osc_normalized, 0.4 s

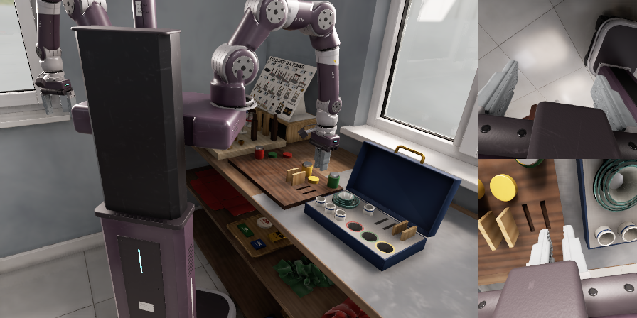R 266 -463 136, -1 -2 -100, -74 -67 2, 17. L 204 517 258, 0 0 -100, 0 -100 0, 94. Base. Camera -825 -400 645, 89 19 -42, 22 -97 3

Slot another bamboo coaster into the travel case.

[0.301, 0.373, -0.107, 0.002, 0.000, -0.014, 0.64, 0.002, 0.002, -0.002, 0.000, 0.000, 0.000, -1.00, 0.000, 0.000, 0.000]
